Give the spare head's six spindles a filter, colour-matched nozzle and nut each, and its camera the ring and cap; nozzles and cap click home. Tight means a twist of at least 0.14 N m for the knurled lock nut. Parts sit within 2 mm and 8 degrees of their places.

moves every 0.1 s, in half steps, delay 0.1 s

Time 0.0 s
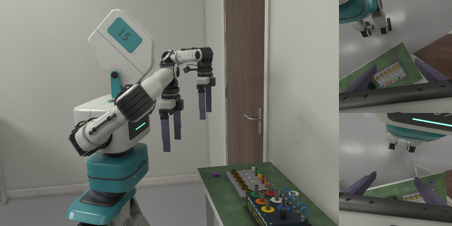C514 R497603547500600500531500595128e473547477 L536594617500600500531500595128e500536683

hold
R500494500 L500494500
R500480500e500482500 L500480500e500482500
R500464500e500464500 L500464500e500464500
R500456500e500456500 L500456500e500456500
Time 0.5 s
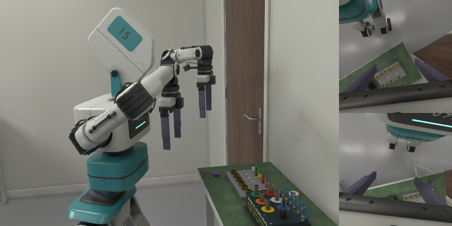C514 R497600547500600500531500595128e473546477 L536591617500600500531500595128e500535683

R500456500e500458500 L500456500e500458500
R500462500e500460500 L500462500e500460500
R500478500e500472498 L500478500e502470502
hold
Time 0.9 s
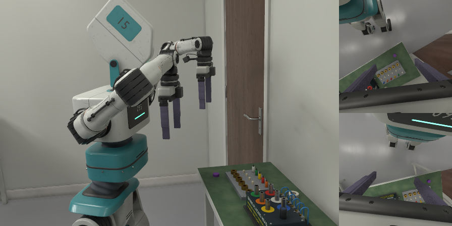C514 R497591547500600500531500595128e473537477 L536582617500600500531500595128e500525683

hold
hold
hold
hold
B500500503
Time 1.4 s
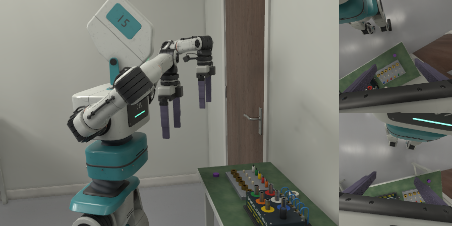C514 R497591547500600500531500595128e473535476 L536582618500600500530500595128e500524683

B501500510
B503500522
L500500502 B505500534
R502500502 B506500544
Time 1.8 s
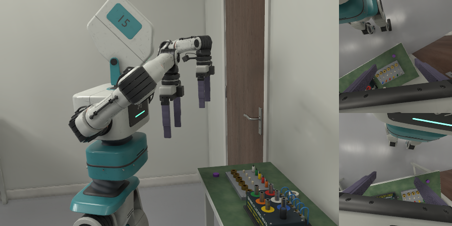C514 R499591549500600500528500596128e477535478 L535582621500600500527500596128e498524685

B508500553
B509501561
R500500502 L500500502 B509501568
B510501573
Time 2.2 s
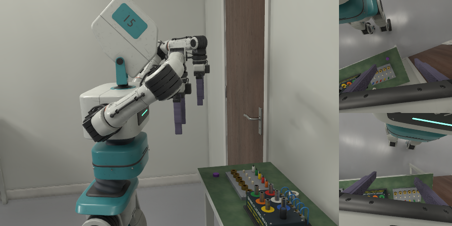C514 R507591559500600500512500599128e496535486 L532582636500600500512500599128e484524693

L498500502 B510501577
B510501578
B510500577
B511500575
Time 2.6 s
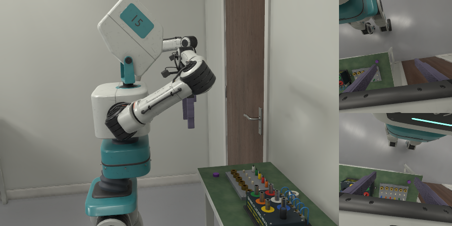C514 R515591577500600500489500599128e521535503 L522582657500600500489500599128e462524702

B510501571
B509501565
B508500558
B507500549
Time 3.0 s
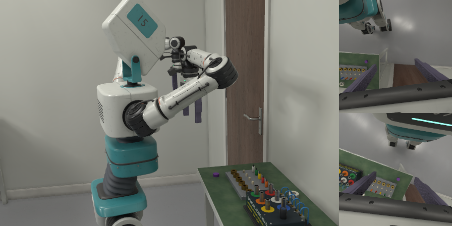C514 R519591594500600500468500595128e541535523 L508582674500600500468500595128e440524705

B505500540
L502500498 B504500529
R500500498 B502500518
L502500498
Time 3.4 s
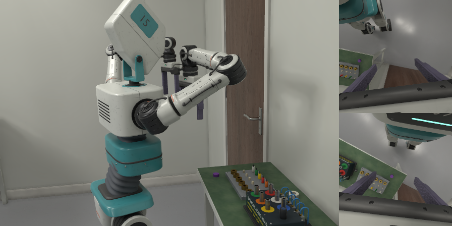C514 R519591604500600500456500590128e551535537 L499582682500600500456500590128e427524705

hold
hold
hold
R502500500500502500460
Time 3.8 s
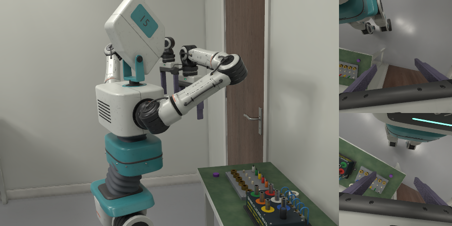C514 R519591605500600500455500589128e551535538 L498582683500600500455500589128e426524704

R508494492500506500460
R520492482500512500460
R542506462500516500500
R562524446500516500460
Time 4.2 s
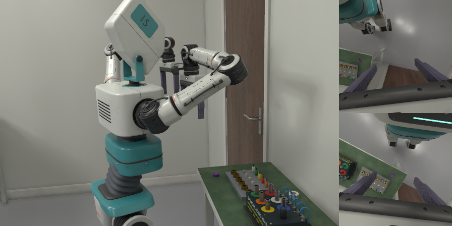C514 R522590603500600500460500591116e551535535 L498582683500600500455500589128e426524704

R574536438500514500460
R576540434498514500460e502542418
R574540434498516500460e494538418
R574540436500516500460
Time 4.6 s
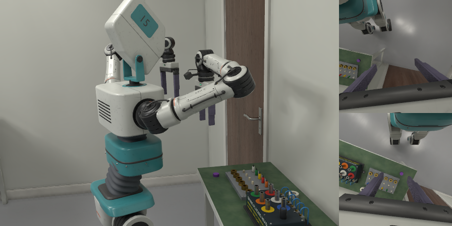C514 R537597590500600500470500595069e553544518 L498582683500600500455500589128e426524704

R574542436500516498472
R576542434498516498500
R576540434498514500500
R576540436500514500500
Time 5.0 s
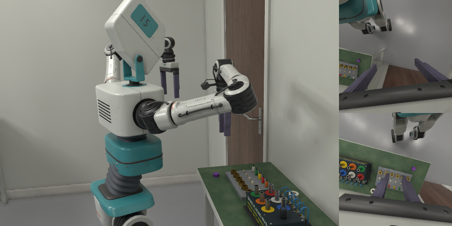C514 R553606576499600500482500598031e551554503 L498582683500600500455500589128e426524704

R574540438500516498500
R570540440498516498500e478520460
R558536448498516498500
R546532460500516498500
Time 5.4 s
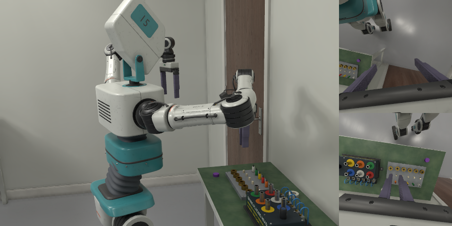C514 R569615562499600500493500600020e546561492 L498582683500600500455500589128e426524704

R528526476500514498500
R514518488500514498500
R506510496
hold
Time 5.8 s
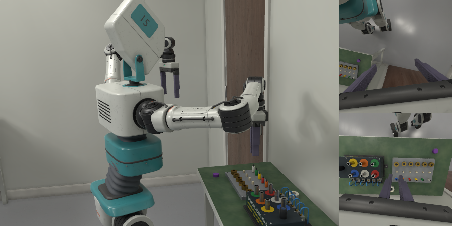C514 R576620556500600500505500600020e544564489 L498582683500600500455500589128e426524704

R500500502
hold
hold
hold
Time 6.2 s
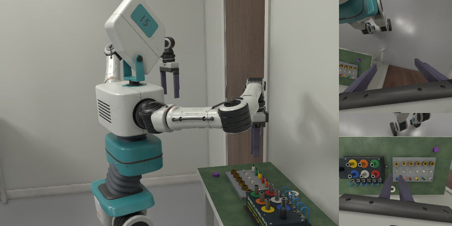C514 R576621556500600500506500600020e544564489 L498582683500600500455500589128e426524704

R502514502
R506534502498500500500
R510564504
R514588508
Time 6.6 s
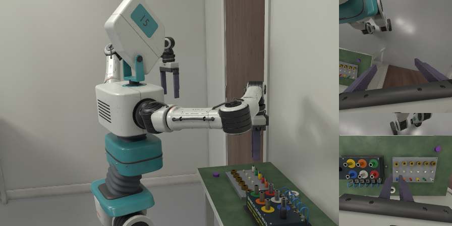C514 R577626557500600499506501600020e544565489 L498582683500600500455500589128e426524704

R514598508
R514598506
R512584506e508518510
R510568506e508512510
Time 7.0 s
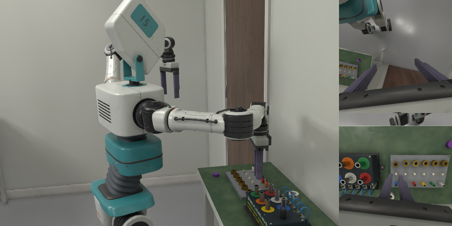C514 R580647558499600499506501600020e547571491 L498582683500600500455500589128e426524704

R506544504
R502526502
R502512500
hold
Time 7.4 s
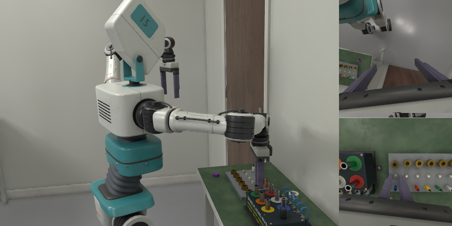C514 R581656559500600499506501600020e548573493 L498582683500600500455500589128e426524704

hold
hold
R500506500
R500512500
R500516500
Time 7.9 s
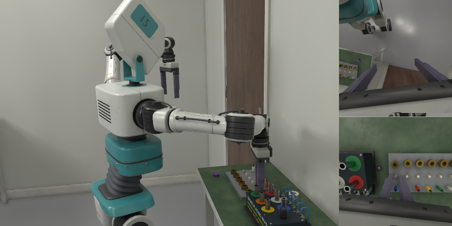C514 R581657559500600499506501600020e548573493 L498582683500600500455500589128e426524704

R500516500
R500512500
R500508500
hold
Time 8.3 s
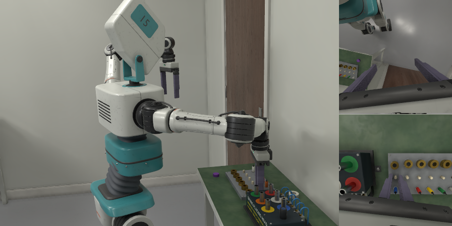C514 R581660559500600499506501600020e548574494 L498582683500600500455500589128e426524704

hold
R500500500500502500488
hold
hold
hold
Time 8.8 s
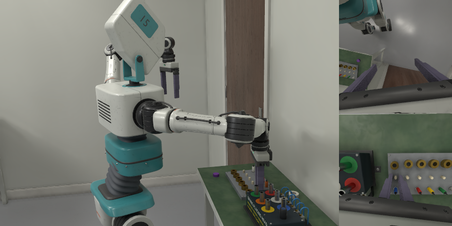C514 R581660559500600499506501600019e548574494 L498582683500600500455500589128e426524704

hold
hold
R500486500500500500497
R500468498
R502450484
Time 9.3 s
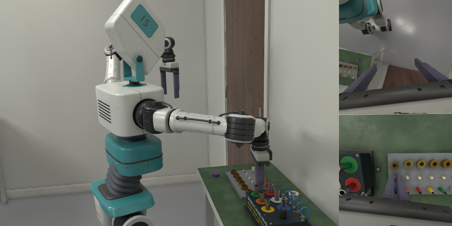C514 R581659559500600499506501600008e548574494 L498582683500600500455500589128e426524704

R502438466
R506430446
R508428428
R508432416
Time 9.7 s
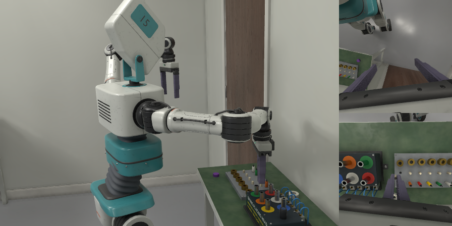C514 R582646552500600500506500600008e544571487 L498582683500600500455500589128e426524704

R509440410
R509458404
R511474396
R511488394
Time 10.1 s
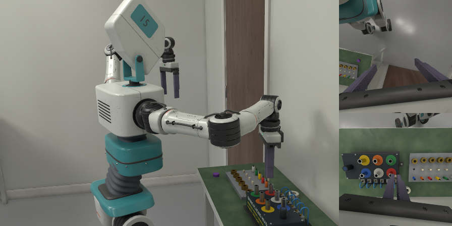C514 R583633532500600500506500600008e533571477 L498582683500600500455500589128e426524704

R511494396500500500500
R511500410
R506504430
R504508456
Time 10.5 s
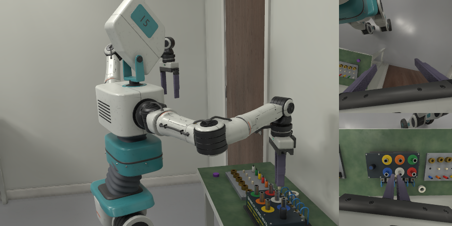C514 R586631510500600501506499600008e523573470 L498582683500600500455500589128e426524704

R502512476
R502508490
hold
hold
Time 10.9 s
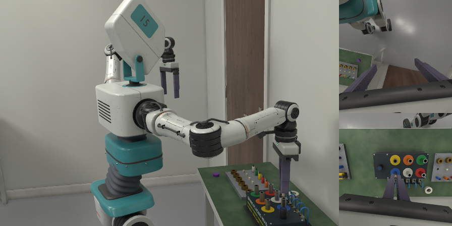C514 R586633504500600500506500600008e520574468 L498582683500600500455500589128e426524704

hold
R500502500
R500506500
R500510500
R502512500
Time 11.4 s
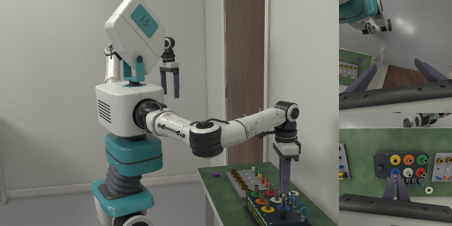C514 R586634504500600500506500600008e520574468 L498582683500600500455500589128e426524704

R500512500
R500512500
R500510500
R500510500
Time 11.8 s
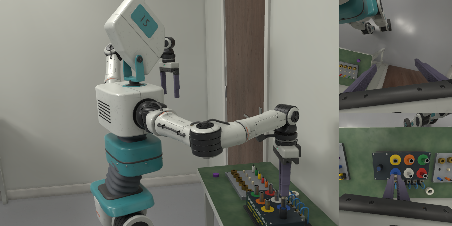C514 R586636504500600500506500600008e520574468 L498582683500600500455500589128e426524704

R500512500
R500510500500500500512
R500506500
hold
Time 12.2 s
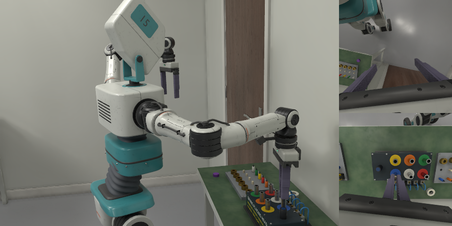C514 R586639504500600500506500600008e520574468 L498582683500600500455500589128e426524704

hold
hold
hold
hold
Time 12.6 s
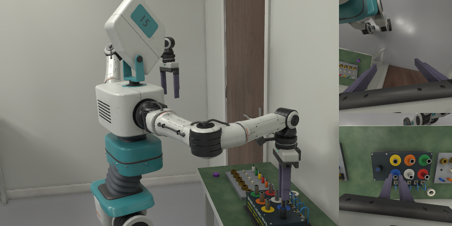C514 R586639504500600500506500600020e520574468 L498582683500600500455500589128e426524704

hold
R500496502
R498488512
R498482528
R496486560
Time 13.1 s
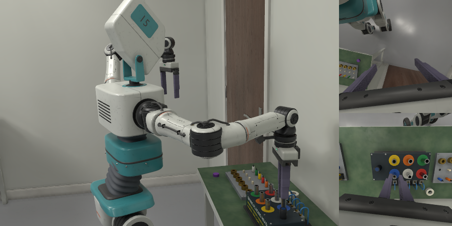C514 R586637506500600500506500600020e520574469 L498582683500600500455500589128e426524704

R492494588
R489500602
R489504608e552484536 Le502500500
R489512608
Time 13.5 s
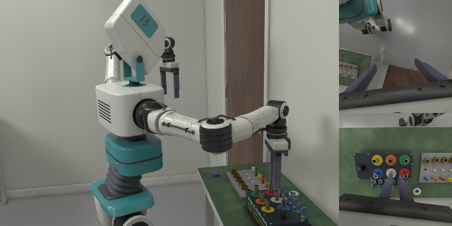C514 R584636525500600500506500600020e528573473 L498582683500600500455500589128e426524704

R489518606
R487534602
R489542598
R491548594
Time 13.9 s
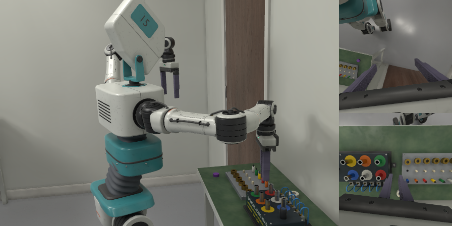C514 R582642548500600499506501600020e540570483 L498582683500600500455500589128e426524704

R492550588e546504560
R492546574e538504556
R494540556
R498530534
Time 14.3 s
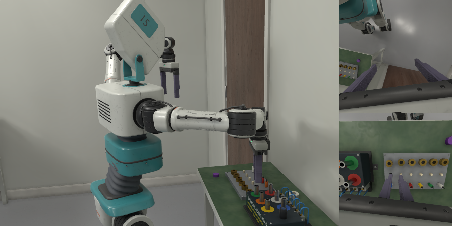C514 R580652565500600499506501600020e550571497 L498582683500600500455500589128e426524704

R500520518
R500510506
hold
R500500500
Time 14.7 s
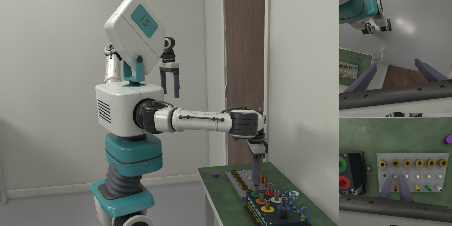C514 R580656569500600500506500600020e552573501 L498582683500600500455500589128e426524704

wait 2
R500506500
R500512500
R500516500
R500516500
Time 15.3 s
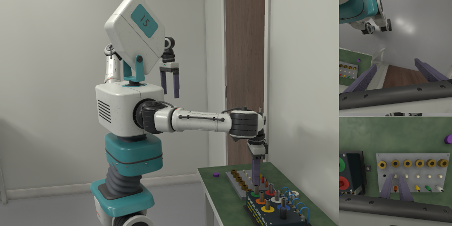C514 R580657569500600500506500600020e552573501 L498582683500600500455500589128e426524704

R500512500
R500508500
hold
hold
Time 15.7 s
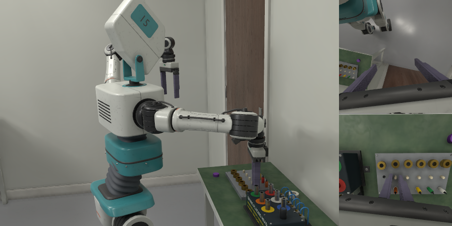C514 R580660569500600500506500600020e553574501 L498582683500600500455500589128e426524704

R500500502500500500488
hold
R500500500
hold
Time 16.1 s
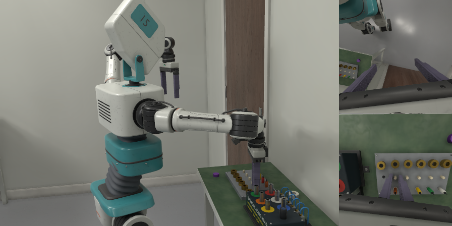C514 R580660569500600500506500600020e553574501 L498582683500600500455500589128e426524704

hold
hold
hold
R500500500500500500497
hold
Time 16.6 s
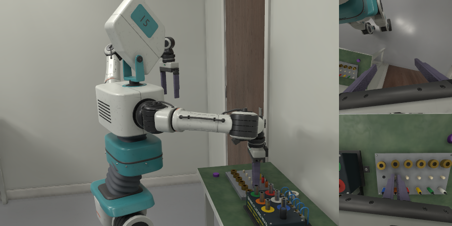C514 R580660569500600500506500600008e553574501 L498582683500600500455500589128e426524704

hold
R500486500
R500470496
R498456480
R496448460
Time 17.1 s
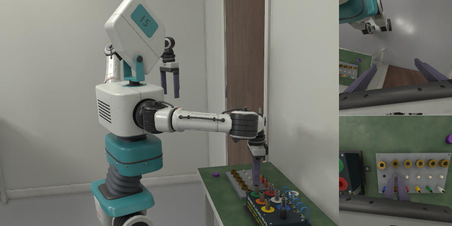C514 R580657569500600500506500600008e552573500 L498582683500600500455500589128e426524704

R494446434
R490448416
R489450408
R491452406
